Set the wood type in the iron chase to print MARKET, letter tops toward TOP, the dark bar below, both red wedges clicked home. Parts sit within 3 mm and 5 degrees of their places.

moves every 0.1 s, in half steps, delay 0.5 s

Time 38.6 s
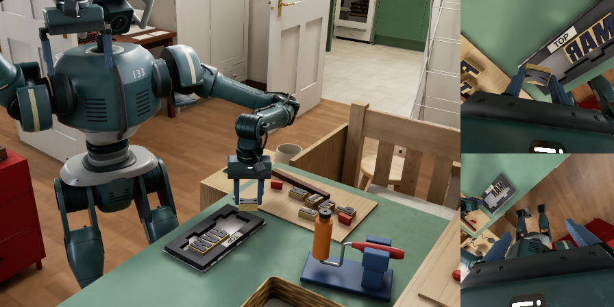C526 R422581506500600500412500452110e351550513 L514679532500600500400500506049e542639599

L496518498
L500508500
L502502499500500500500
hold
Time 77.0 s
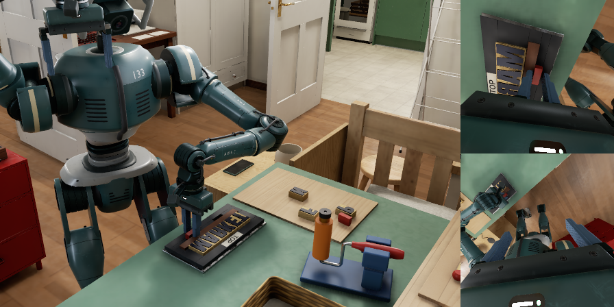C526 R422581506500600500412500452110e351550513 L479694518500600500421500561021e530645571

L609476522500458500503
L619486521500454500500
L622494522501452502500
L622498522500452500500
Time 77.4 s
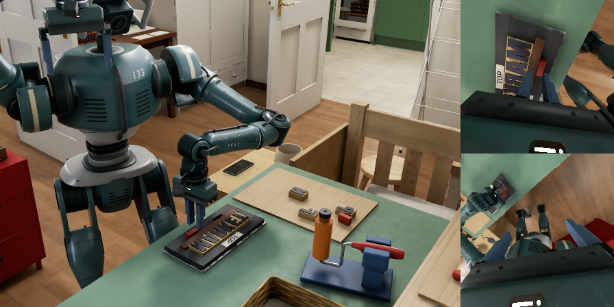C526 R422581506500600500412500452110e351550513 L483686518500600500417500556021e532642571

L622500522500452500500
L622500522500452500500
L622502522502452499500
L620502523502452499500
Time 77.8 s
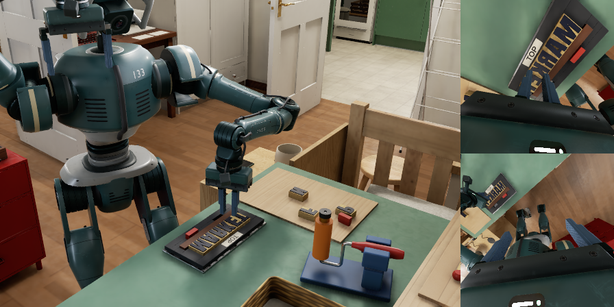C526 R422581506500600500412500452110e351550513 L506680523500600500404500528021e540636586

L620502523500452500500e506480529
L620502523499452498500
L622502522499454498500
L613504521502456499500
